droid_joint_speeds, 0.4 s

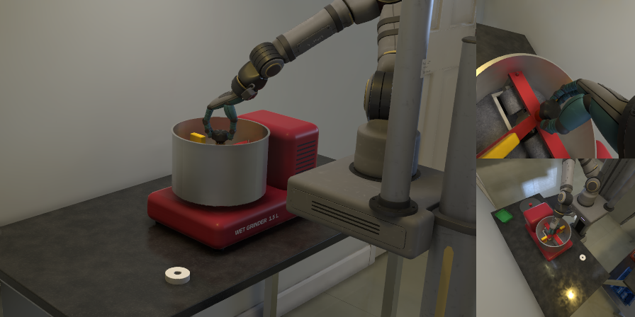R joints 63 43 82 130 87 -31 -118, 456 98 234, -1 0 -100, 94 33 -1, 36, tips 12 13 104, 20 62 105, 5 62 105. Torso joints 586. Base. Camera -669 1234 731, 65 -69 -33, -72 -69 4

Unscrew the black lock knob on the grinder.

[-0.97, -0.09, -0.38, -0.32, 0.36, -1.27, 1.77, 0.43, 0.000, -0.011, 0.000, 0.001, 0.017, 0.000, 0.000, 0.020, 0.001, 0.001, 0.000, 0.000, 0.000]
